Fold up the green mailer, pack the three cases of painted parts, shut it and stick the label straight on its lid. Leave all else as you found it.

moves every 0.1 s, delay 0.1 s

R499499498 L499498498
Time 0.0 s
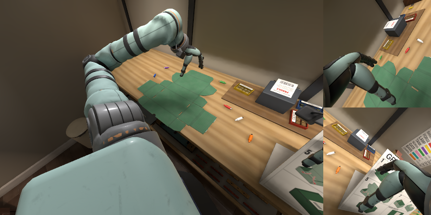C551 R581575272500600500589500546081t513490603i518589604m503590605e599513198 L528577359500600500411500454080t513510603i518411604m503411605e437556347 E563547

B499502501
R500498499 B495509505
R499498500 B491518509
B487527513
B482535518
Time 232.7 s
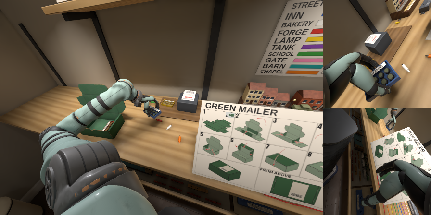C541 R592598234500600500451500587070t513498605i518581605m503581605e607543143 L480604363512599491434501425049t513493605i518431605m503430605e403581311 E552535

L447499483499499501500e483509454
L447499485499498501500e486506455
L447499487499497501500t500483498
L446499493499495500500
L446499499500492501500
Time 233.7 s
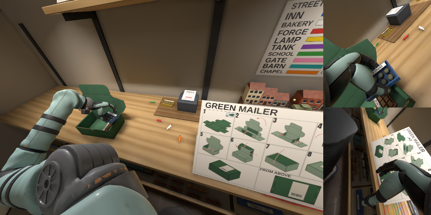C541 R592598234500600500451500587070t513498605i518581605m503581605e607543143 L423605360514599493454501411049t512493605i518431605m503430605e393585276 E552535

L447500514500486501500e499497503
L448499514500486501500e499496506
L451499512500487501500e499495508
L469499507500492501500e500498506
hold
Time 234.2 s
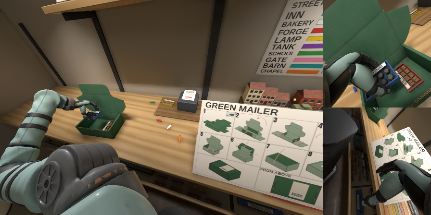C541 R592598234500600500451500587070t513498605i518581605m503581605e607543143 L396605367516599496477500403049t512493605i518431605m503430605e393583278 E552535

L499498500
L500498499501499501500
hold
hold
L499519500
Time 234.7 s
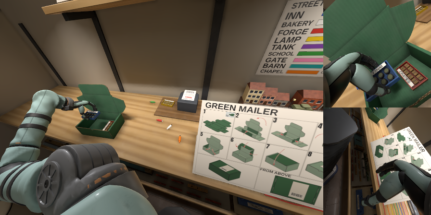C541 R592598234500600500451500587070t513498605i518581605m503581605e607543143 L395605368515599497478500402049t512493605i518431605m503430605e393583278 E552535

L498539501
L498543501500499500500
L499538500
L500531499
L500524499t501487499i499509499m500503500e510517501
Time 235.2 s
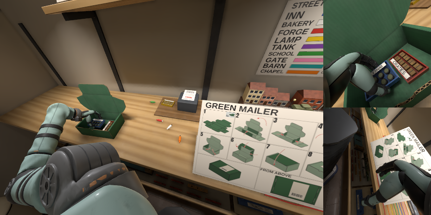C541 R592598234500600500451500587070t513498605i518581605m503581605e607543143 L395626368515599497479500402049t512493605i518431605m503430605e399595278 E552535

L500513499t500496500i500503500m500501500
Lt500501500i500499500m500499500
Lt500501500i500499500m500499500
L499498499t500502500i500498500m500498500
Lt500502500i500498500m500497500
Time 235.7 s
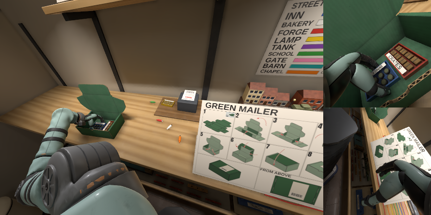C541 R592598234500600500451500587070t513498605i518581605m503581605e607543143 L394630368515599497479500402052t512495605i518430605m503429605e400598278 E552535

Lt500505500i500493500m500494500
Lt501504500i500494500m500495500
Lt501502500
hold
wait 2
L500478499
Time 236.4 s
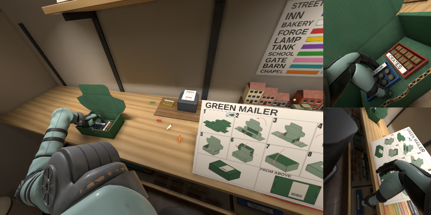C541 R592598234500600500451500587070t513498605i518581605m503581605e607543143 L394630368515599497479500402062t513498605i518423605m503423605e400598278 E552535

L501458499
L503454498500501500500
L508458497500502500500t500502500i500498500m500498500
L517466495500504500500e493485498
L526475492500507500500
